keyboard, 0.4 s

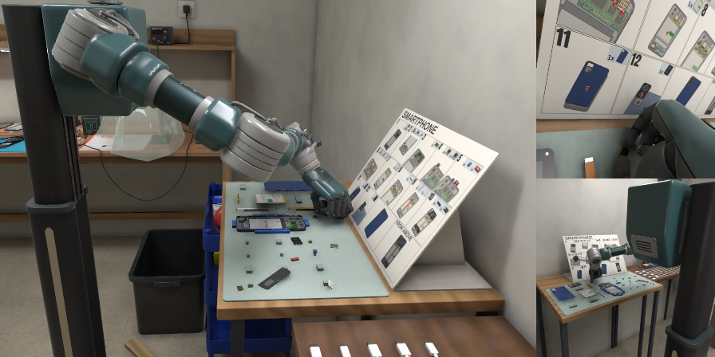R 169 456 990, 4 100 4, 85 -2 -53, 6, tips 18 32 106, 18 62 108, 6 43 75, -10 40 66, -21 39 60. Base. Camera 1306, 1 33 94, 100 -2 0

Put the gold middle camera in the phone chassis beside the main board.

> x6 thumb 0 1 0 index 1 -3 0
